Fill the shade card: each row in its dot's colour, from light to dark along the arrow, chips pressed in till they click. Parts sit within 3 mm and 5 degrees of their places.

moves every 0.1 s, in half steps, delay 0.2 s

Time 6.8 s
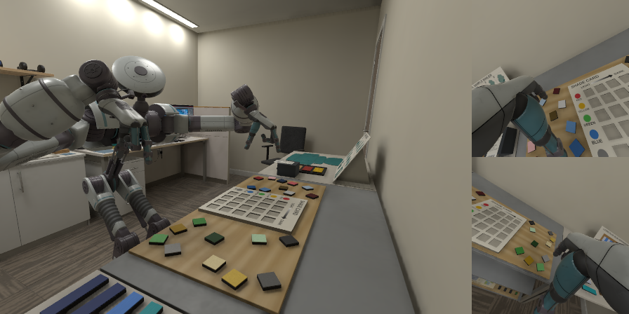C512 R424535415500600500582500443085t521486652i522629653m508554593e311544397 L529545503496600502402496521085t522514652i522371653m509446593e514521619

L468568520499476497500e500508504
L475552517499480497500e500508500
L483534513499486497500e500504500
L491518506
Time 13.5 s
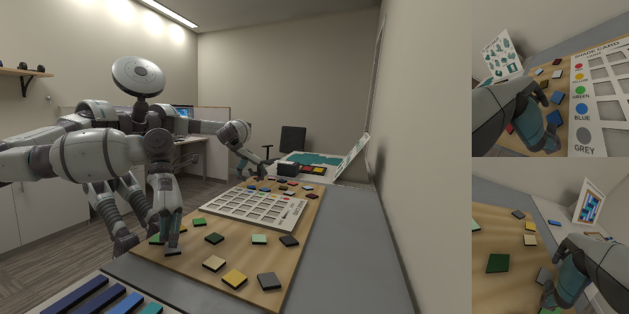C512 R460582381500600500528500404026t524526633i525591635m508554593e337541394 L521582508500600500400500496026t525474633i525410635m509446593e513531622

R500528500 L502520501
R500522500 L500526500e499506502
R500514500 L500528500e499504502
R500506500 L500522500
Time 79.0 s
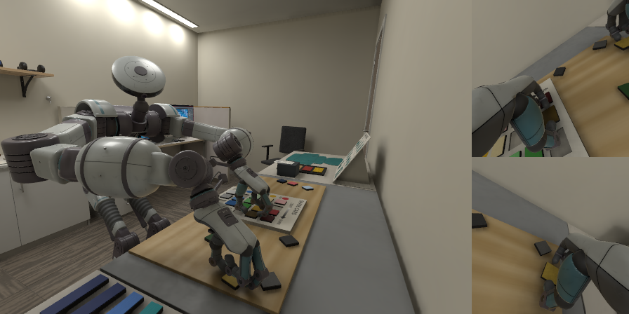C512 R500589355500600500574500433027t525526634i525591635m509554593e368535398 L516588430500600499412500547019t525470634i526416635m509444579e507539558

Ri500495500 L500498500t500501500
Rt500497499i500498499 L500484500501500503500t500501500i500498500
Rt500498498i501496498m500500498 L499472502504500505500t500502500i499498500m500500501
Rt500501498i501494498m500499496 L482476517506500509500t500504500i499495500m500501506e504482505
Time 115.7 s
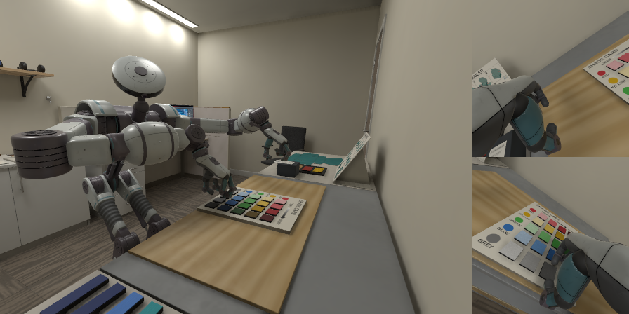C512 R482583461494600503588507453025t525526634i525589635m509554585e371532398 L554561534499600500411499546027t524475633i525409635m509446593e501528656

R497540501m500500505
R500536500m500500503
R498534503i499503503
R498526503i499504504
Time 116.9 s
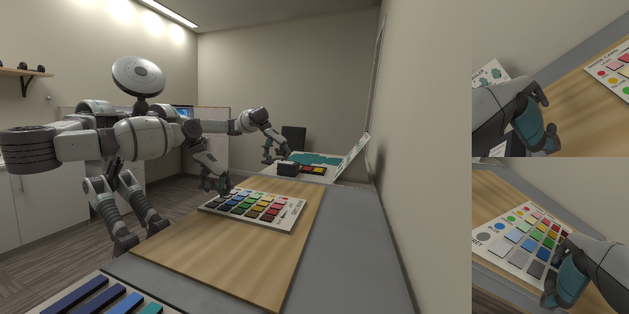C512 R482578452494600503588506453027t524526634i524591636m509554593e367530397 L554561534500600500411500546027t524475633i525409635m509446593e501529656

R524458406e475478494
R523458408498500496500e475482494
R522464410498500496500e482488495
R523462412497500493500e483486496
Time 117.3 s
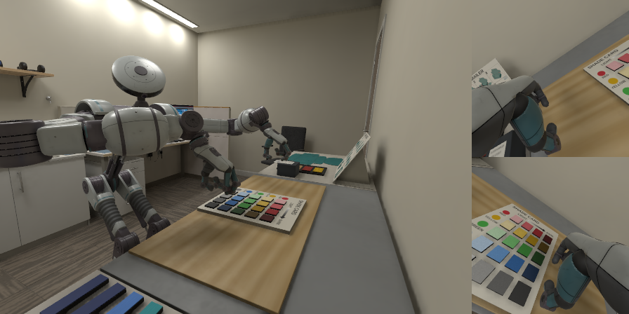C512 R488569431496600502588504453026t524526634i525591635m509554593e360525395 L554561534500600500411500546027t524475633i525409635m509446593e501529656

R519470429
R513476449498500496500
R507488474
R502496489
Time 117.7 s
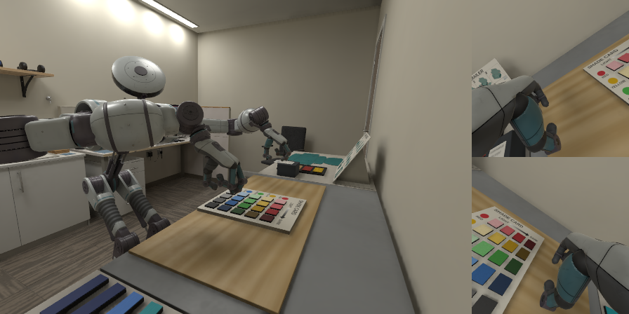C512 R492562415499600501589501454026t524526634i525591635m509554593e358522395 L554561534500600500411500546027t524475633i525409635m509446593e501529656

R501500498
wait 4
R499500502
hold
hold
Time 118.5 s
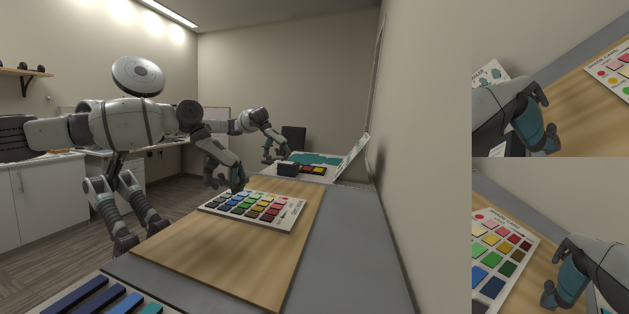C512 R492561414500600500589500454026t524526634i525591635m509554593e358522395 L554561534500600500411500546027t524475633i525409635m509446593e501529656

hold
hold
hold
hold
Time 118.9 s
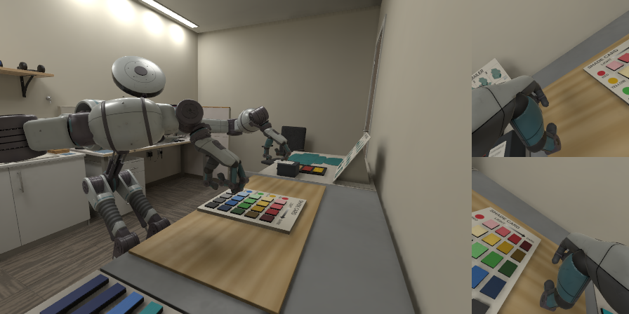C512 R492561414500600500589500454026t524526634i525591635m509554593e358522395 L554561534500600500411500546027t524475633i525409635m509446593e501529656

hold
hold
hold
hold
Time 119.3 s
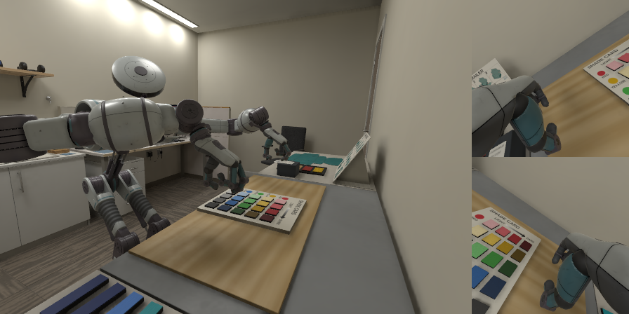C512 R492561414500600500589500454026t524526634i525591635m509554593e358522395 L554561534500600500411500546027t524475633i525409635m509446593e501529656

done
